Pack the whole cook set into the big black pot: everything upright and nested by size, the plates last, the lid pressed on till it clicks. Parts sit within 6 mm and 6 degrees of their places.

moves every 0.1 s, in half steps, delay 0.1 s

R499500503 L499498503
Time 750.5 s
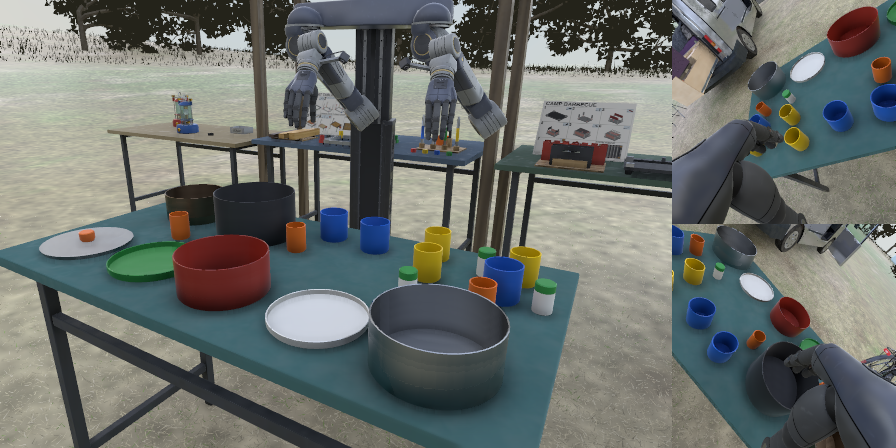C519 R480535578500600500477500403096t515488623i521606624m504606625r487607622l472604602e522536645 L563539551500600500523500597096t515512623i521394624m504394625r487393622l472396602e618537612

hold
Li501500500r500511501l500502501
Li502500500m501500500r500542494l502524507
Lm502500500r502564467l506554496
Li502500500r503552448l507561468
Lr502525456l504538454
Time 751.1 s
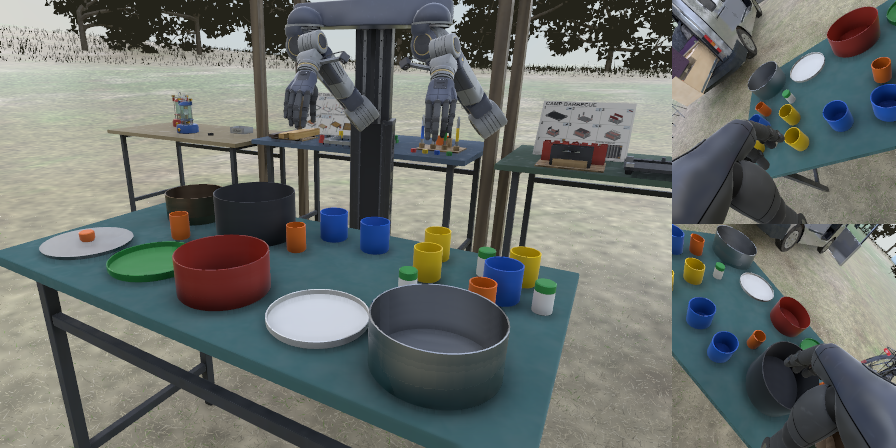C519 R480535578500600500477500403096t515488623i521606624m504606625r487607622l472604602e522536645 L563539551500600500523500597096t515512623i523395624m505394625r488436614l474422609e618537612

Lr501504479l502512463
Lr500500495l500500483
Lr500499495l501500494
hold
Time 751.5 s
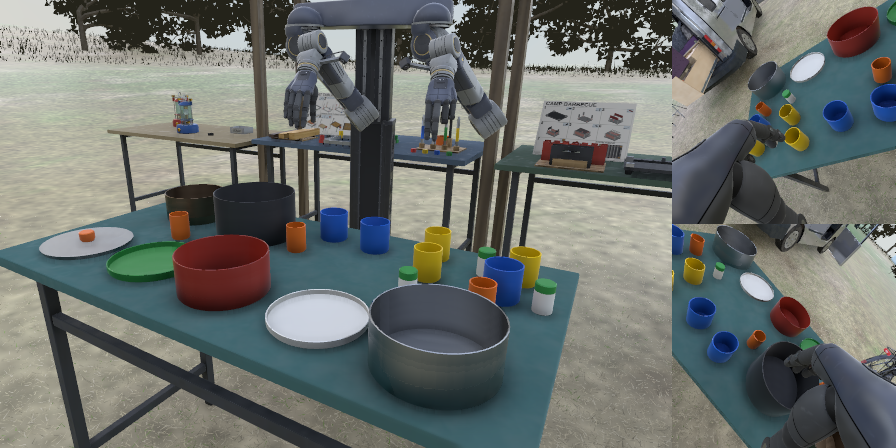C519 R480535578500600500477500403096t515488623i521606624m504606625r487607622l472604602e522536645 L563539551500600500523500597096t515512623i524395624m506394625r490461571l479461562e618537612

Ri501500500r500489501l500498501
Ri502500500m501500500r500458494l502476507
Rm502500500r502436467l506446496
Rm502500500r503448447l507439468
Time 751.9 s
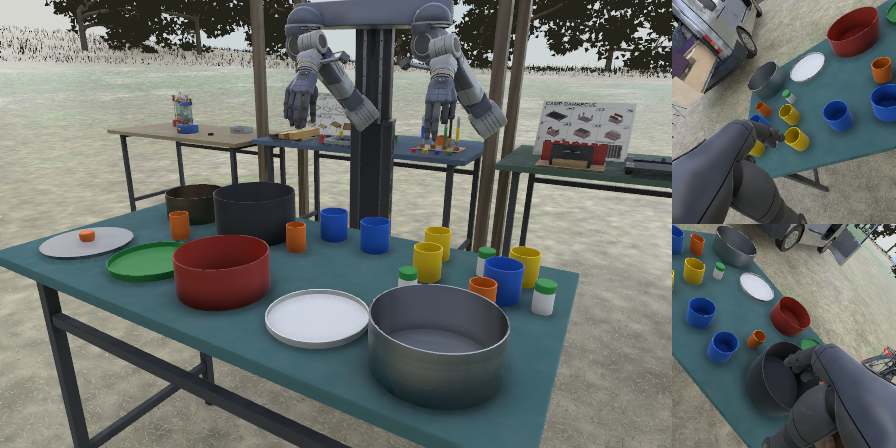C519 R480535578500600500477500403096t515488623i522605624m504606625r487591622l472598605e522536645 L563539551500600500523500597096t515512623i524395624m506394625r490460567l479461559e618537612

Ri501500500r502476456l504462454
Rl502488463
Rl500500483
Rr500501495l501500494
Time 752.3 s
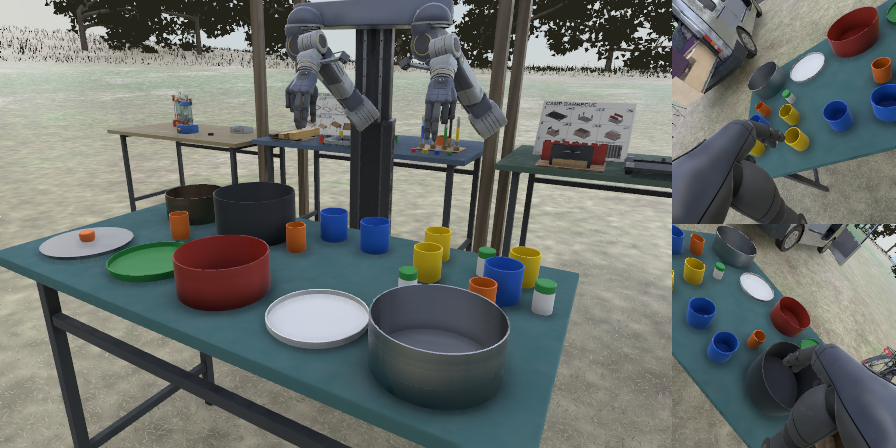C519 R480535578500600500477500403096t515488623i524605624m506606625r490539571l478539565e522536645 L563539551500600500523500597096t515512623i524395624m506394625r490460567l479461559e618537612

R497500503500498500500r500501496
R497504503502492504500
R495512504504480509500e497502499
R492520506508468514500e497502499
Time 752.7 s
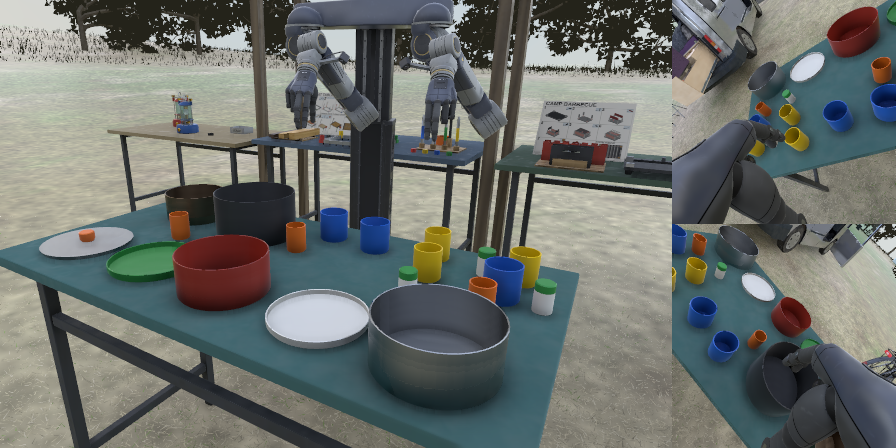C519 R480536579499600501479500402096t515488623i524605624m506606625r490540567l479539560e521536645 L563539551500600500523500597096t515512623i524395624m506394625r490460567l479461559e618537612

R491526508510458518500e496504500
R489530509509452520500e492506501
R486530508507448521500e492508501
R485528506505448522500e494506501
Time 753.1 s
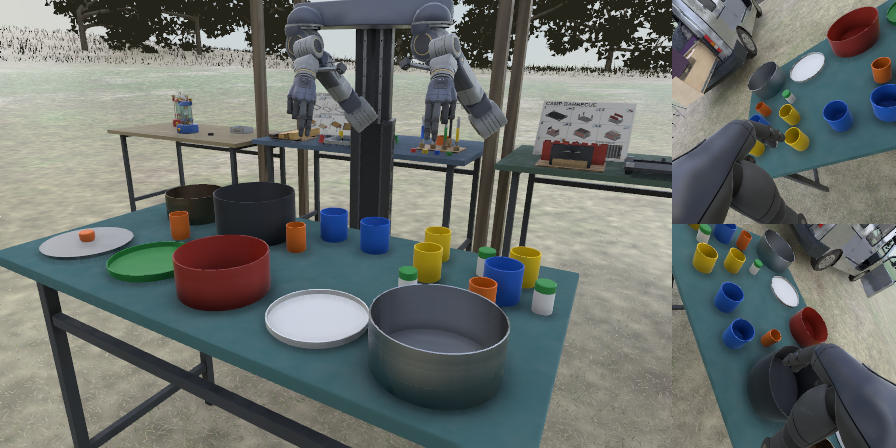C519 R478541580485599505509506401096t515488623i524605624m506606625r490540567l479539559e520537645 L563539551500600500523500597096t515512623i524395624m506394625r490460567l479461559e618537612

R485526506504452520500e493506499
R487522506503460516500e493506499
R490516502502470510500e495504498
R494508502501482506500e497500497
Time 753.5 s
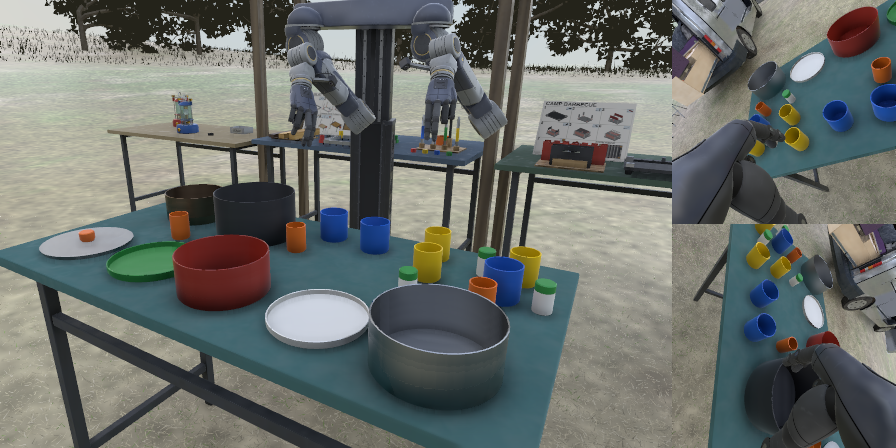C519 R475547580470595500541513410096t515488623i524605624m506606625r490540567l479539559e519539645 L563539551500600500523500597096t515512623i524395624m506394625r490460567l479461559e618537612

hold
hold
hold
hold
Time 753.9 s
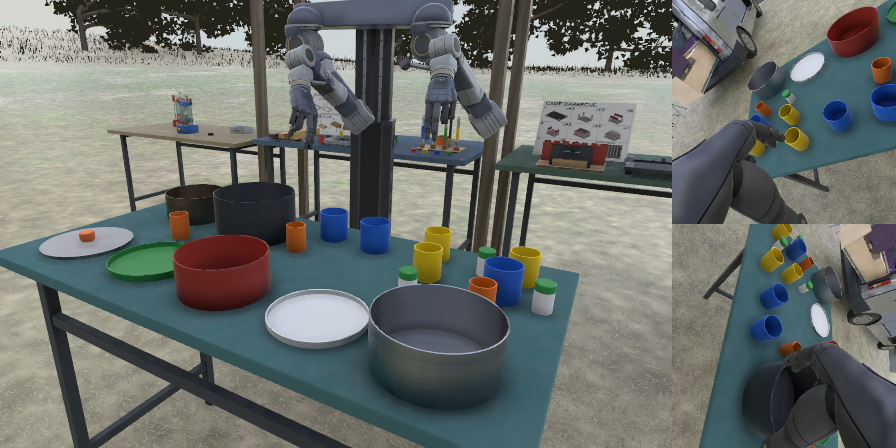C519 R474548580467594498548515414096t515488623i524605624m506606625r490540567l479539559e518539645 L563539551500600500523500597096t515512623i524395624m506394625r490460567l479461559e618537612

hold
R497500503
hold
R498498505
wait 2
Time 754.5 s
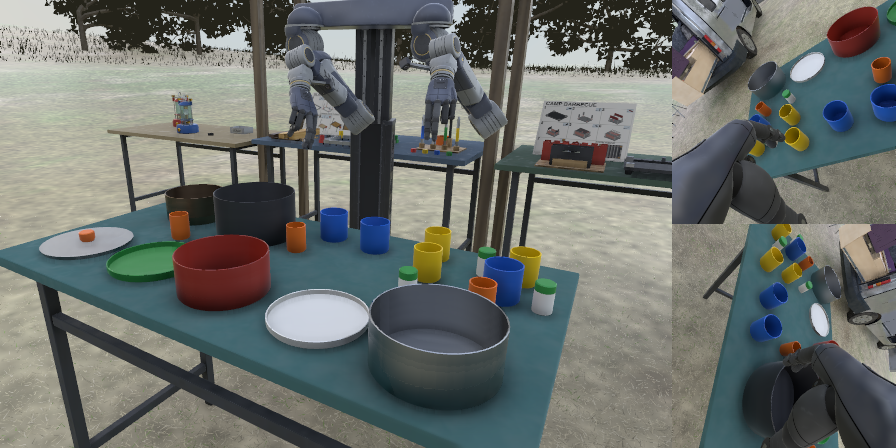C519 R474548581467594498548515413096t515488623i524605624m506606625r490540567l479539559e518539645 L563539551500600500523500597096t515512623i524395624m506394625r490460567l479461559e618537612

R498500501
R497502497499500498500e492504497
R494506487498502494500e475516493
R492514477498504490500e453530492
R490528472501506487500e433540496
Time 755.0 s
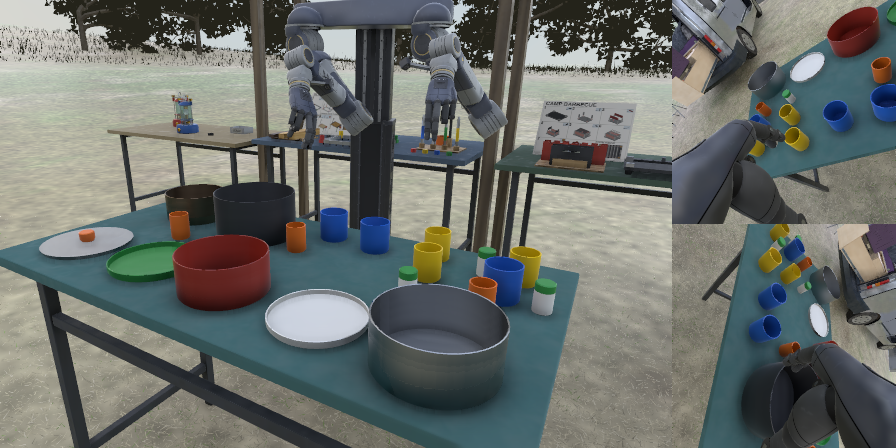C519 R474548579468595497548513413096t515488623i524605624m506606625r490540567l479539559e516541645 L563539551500600500523500597096t515512623i524395624m506394625r490460567l479461559e618537612

R488544477503506481500e419544504
R490558491509508476500e416544517
R495564509515510474500e421538525
R498562520518510475500e434530528
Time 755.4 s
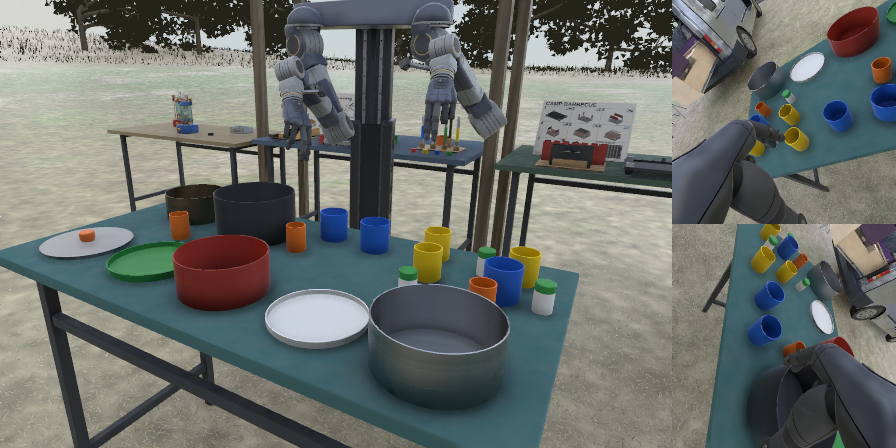C519 R472558574481598502545511411096t515488623i524605624m506606625r490540567l479539559e500550646 L563539551500600500523500597096t515512623i524395624m506394625r490460567l479461559e618537612

R499550522515508480500e452520525
R500528515509504490500e474510516
R499510507503502497500
hold
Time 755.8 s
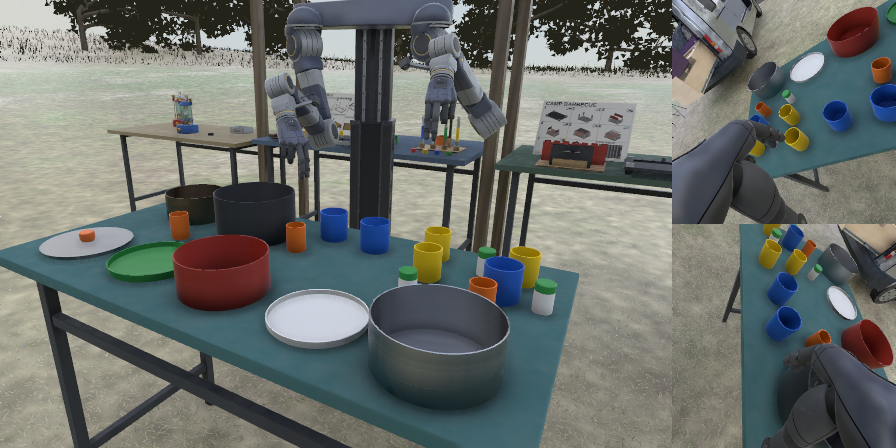C519 R473568578495599514541515410096t515488623i524605624m506606625r490540567l479539559e489554651 L563539551500600500523500597096t515512623i524395624m506394625r490460567l479461559e618537612

hold
hold
L495500504500502500500
L478502516500514496500
L446506543502544488500
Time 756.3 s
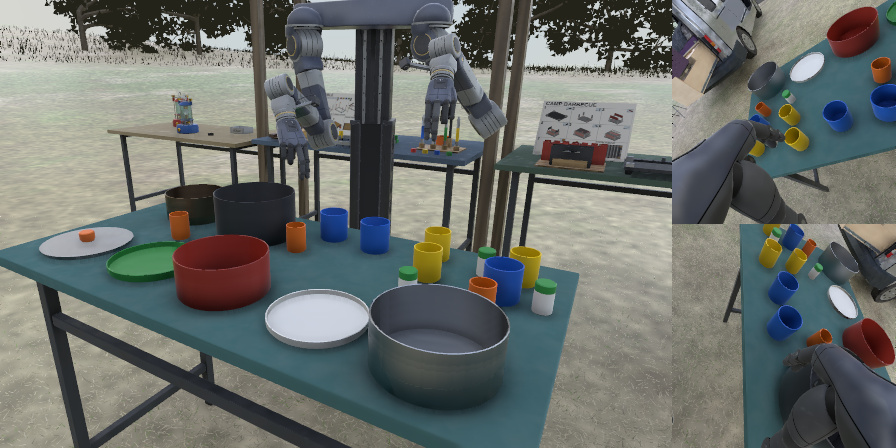C519 R473569578496599514541515410096t515488623i524605624m506606625r490540567l479539559e489554651 L563540551500600500524500597096t515512623i524395624m506394625r490460567l479461559e618537612

L414512574502576480500
L402516596502592475500e481492467
L416516599501588478500e478494470
L445510576501566487500e486496478
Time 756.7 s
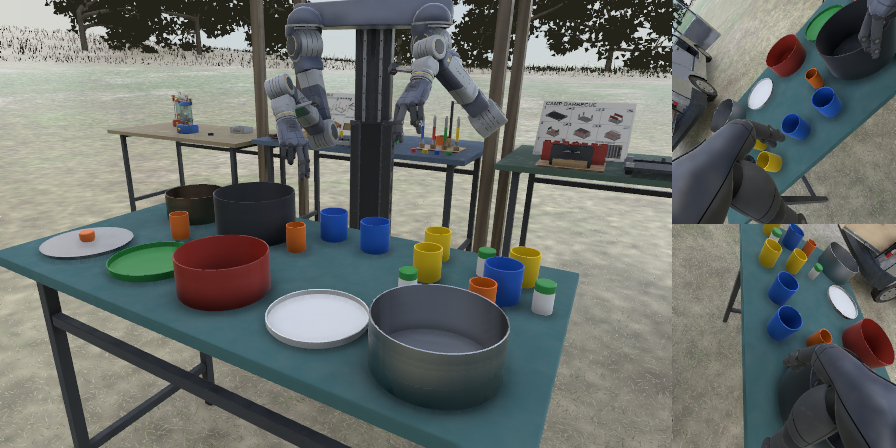C519 R473569578496599514541515410096t515488623i524605624m506606625r490540567l479539559e489554651 L547542565513599498566492574096t515512623i524395624m506394625r490460567l479461559e615536607

L477504538502532495500e493498490
L497500512502510499500
hold
hold
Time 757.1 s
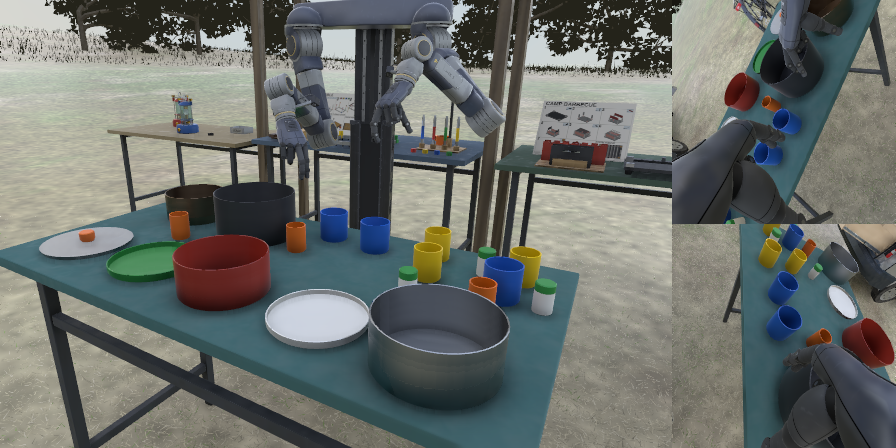C519 R472569578496599514541515410096t515488623i524605624m506606625r490540567l479539559e489554651 L540543575519598494585487550096t515512623i524395624m506394625r490460567l479461559e613535604

hold
hold
hold
L498498505
hold
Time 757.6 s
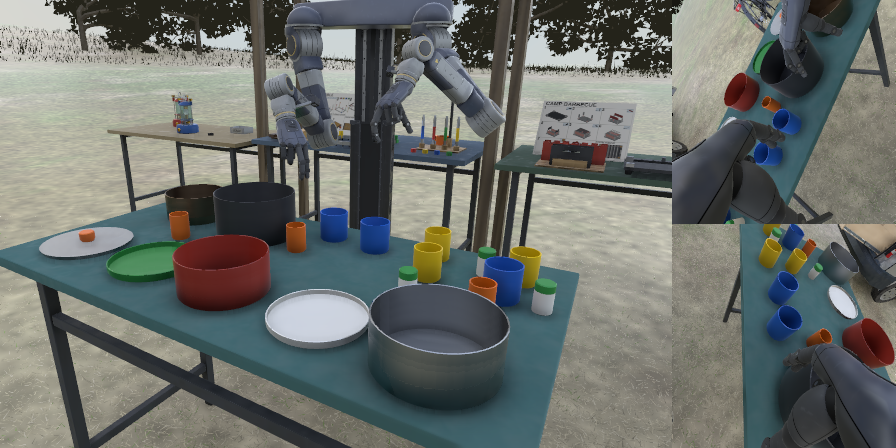C519 R473569578496599514541515410096t515488623i524605624m506606625r490540567l479539559e489554651 L541544574519598494585487551096t515512623i524395624m506394625r490460567l479461559e614535605

hold
R514500481500486500500t500502501i500497501m500498500 L506498478500506500500t500498501i500503501m500502500
R528500460500474500500t500510501i500487501m500490500 L511500454502514499500t500490501i500513501m500510500
R538498447500466500500t500511501i500486501m500488500 L518504429506522498500t500489501i500515501m500512500
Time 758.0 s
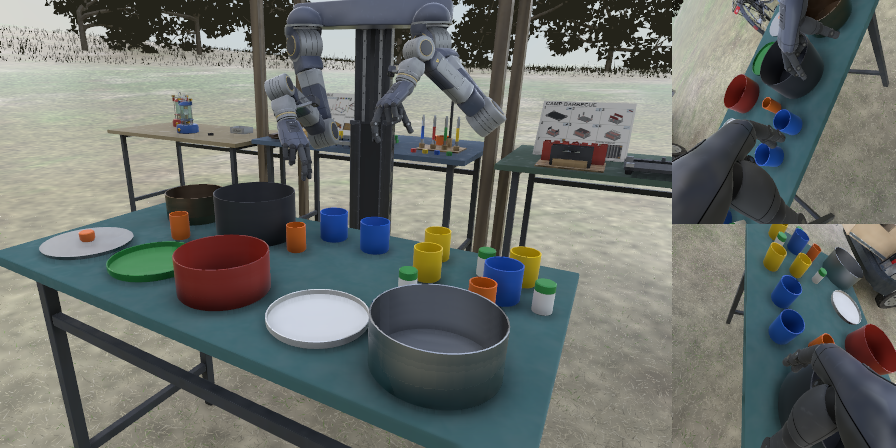C519 R474569575495599514547515413096t515489623i524604625m506605625r490540567l479539559e490554649 L541543572519598494587487548096t515511623i524396625m506395625r490460567l479461559e614535604

R540498441498462501500t500513501i500488500m500488500 L521506413506528499500t500487501i500512500m500512500
R541498439498462501500t500512500i500490500m500488500 L523508405506530499500t500488500i500510500m500512500
R540500441499462503500t500512500i500489500m500488500 L523514405506530499500t500488500i500511500m500512500
R541500443499462503500t500512500i500489500m500488500 L521522408504532500500t500488500i500511500m500512500
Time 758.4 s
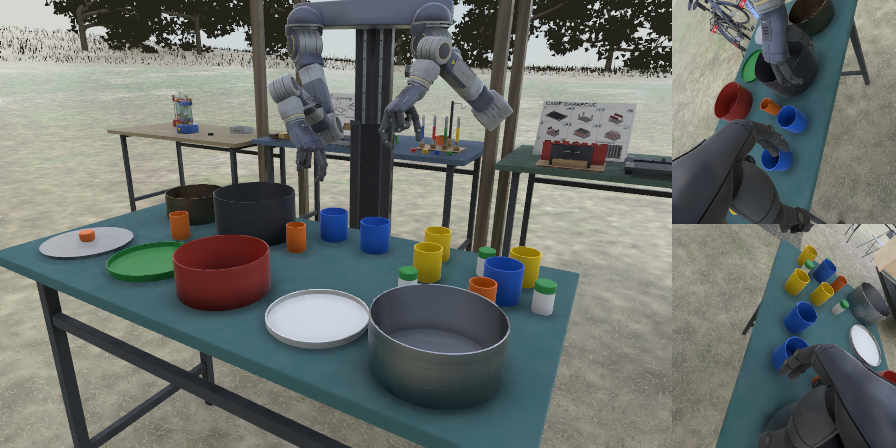C519 R483569562490599512569515430068t515505625i524586626m506589625r490540567l479539559e493548636 L546545552519598495595483528068t515495625i524414626m506411625r490460567l479461559e616529599

R541500443498462501500t500512500i500489500m500488500 L520530411504532500500t500488500i500511500m500512500
R540500441498462501500t500510500i500488500m500488500 L521542417504530500500t500490500i500511500m500512500
R540500441498462501500t500509500i500494500m500490500 L518554425504530500500t500491500i500506500m500510500e476472460
R540500441498462501500t500502500i500495500m500495500 L513568440506530498500t500498500i500505500m500505500
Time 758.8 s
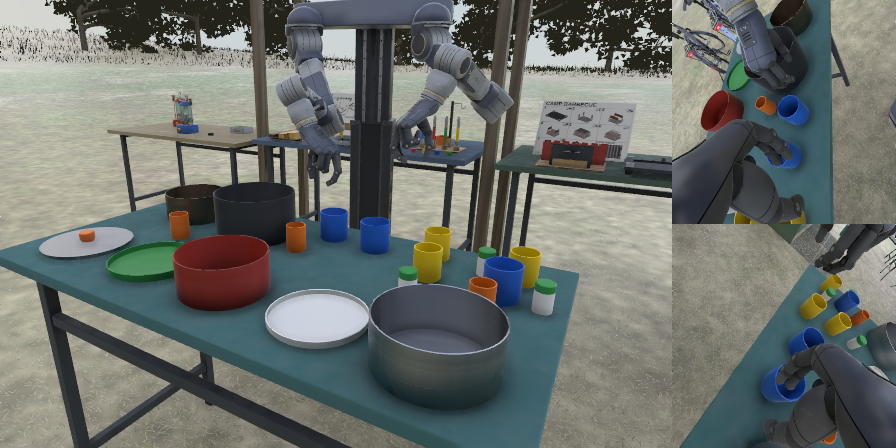C519 R492569548486599509587517453040t515519625i524572626m506574625r490540567l479539559e494541624 L550553533517598496598483504039t515482625i524428626m506426625r490460567l479461559e613523591

R539502444498464501500t500503500m500497500 L512576456504528498500t500497500m500503500
R533506451500468500500t500500499 L508568477504524498500t500500499
R527508462499472498500t500507499i500496499m500496499r500500498l500500499 L502550495502518499500t500493499i499504499m500504499r500500498l500500499
R515506480497484499500t500503500i500500499m500499500r500500499l500501500 L498526501t500497500i500500499m501500500r500500499l500500501
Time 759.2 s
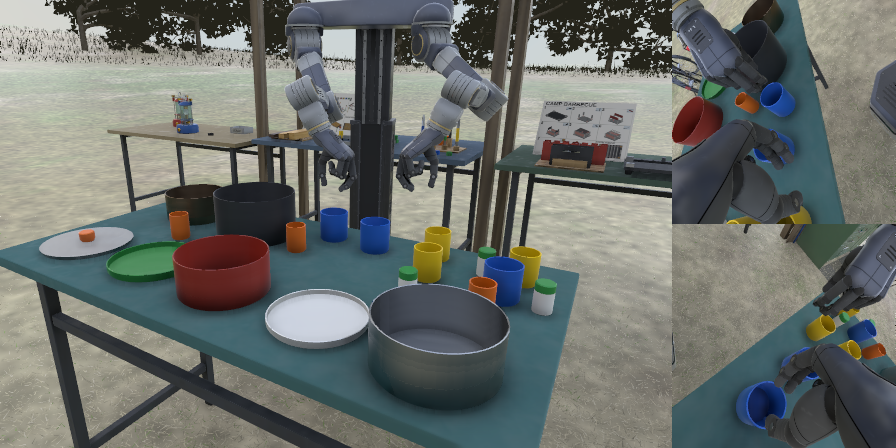C519 R500570536483598505596518477033t515522624i524569626m506570625r490540567l479539559e492530611 L553569524517598497597482484033t515478624i524431626m506431625r490460567l479461559e606521585

Rt500504499i500498499m500498499l500501500 Lt500496499i500502499m500502499l500499500
R500498504t500499500i500502500m500502500l500500501 L500498504t500501500i500498500m500499500l500500501
L500498504500500500500m500499500
L499498503
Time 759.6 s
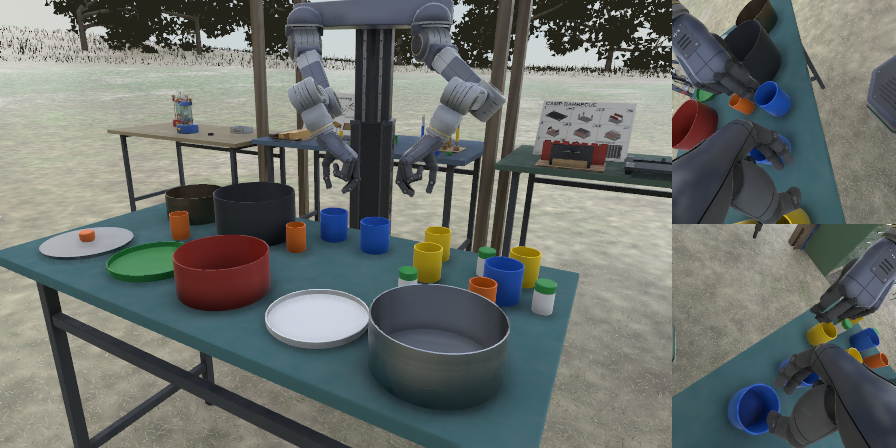C519 R502571534483599503597517481028t515525624i524568625m506568625r490540566l479539559e492527609 L553571524517598496597482482028t515475624i524432625m506432625r490460566l479461560e605521585

hold
hold
R499498503500498500500
B501501500
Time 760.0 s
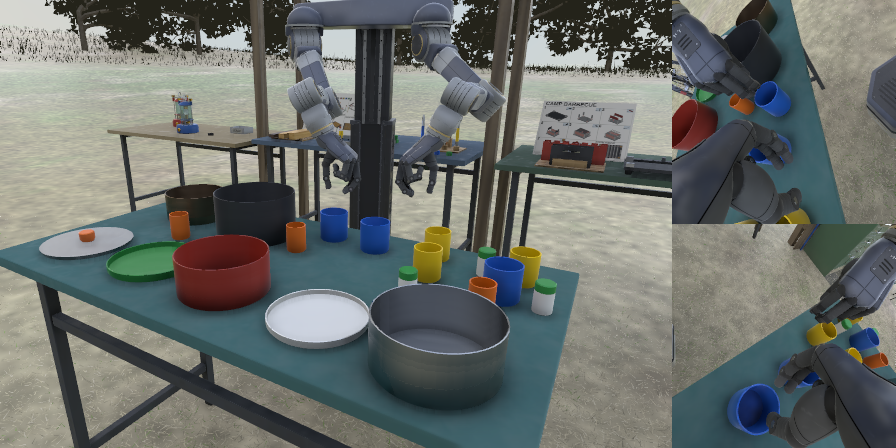C519 R502571534483599503597517481030t515524624i524569625m506570625r490540566l478539560e492527609 L553571524517598497597483482030t515476624i523431625m506431625r490460566l479461560e605521584

R497498503500500500500 B505502500
B511504499
B516507499
B522509499
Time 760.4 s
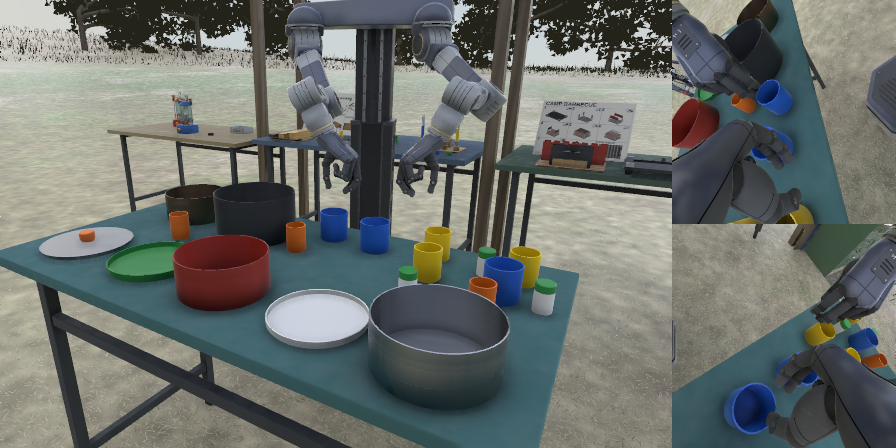C519 R502571531483599503597517481030t515524624i524569625m506570625r490540566l478539560e492527606 L553570521517598496597482482030t515476624i523431625m506431625r490460566l479461560e605521582

B527511499
B532513499
B535515499
B540517498
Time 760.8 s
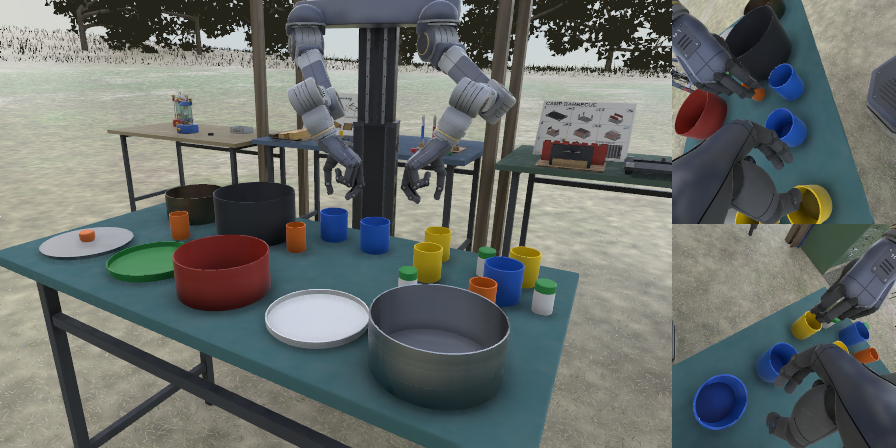C519 R503571517483599503597517481030t515524624i524569625m506570625r490540566l478539560e493527594 L554571507517598496597482482030t515476624i523431625m506431625r490460566l479461560e606521569

B544518498
B547519498
B549520498
R499498503 B552522498
